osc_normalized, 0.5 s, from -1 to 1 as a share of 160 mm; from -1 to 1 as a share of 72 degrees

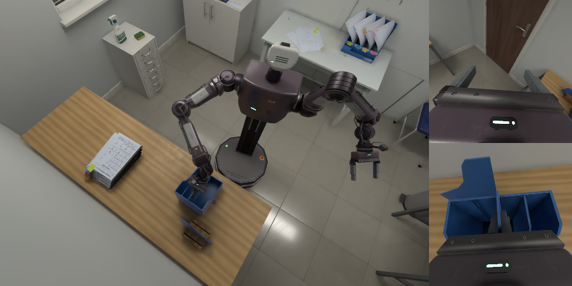R 659 -212 966, 69 -16 -71, -23 -97 0, 4. L 346 555 1292, 79 36 -50, 46 -88 10, 110. Base. Camera 903 -28 2256, -43 -13 -89, -35 94 3

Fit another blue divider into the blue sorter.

[-0.005, -0.001, -0.125, 0.000, 0.000, 0.000, 1.00, 0.000, 0.000, 0.000, 0.000, 0.000, 0.000, -1.00, 0.000, 0.000, 0.000]
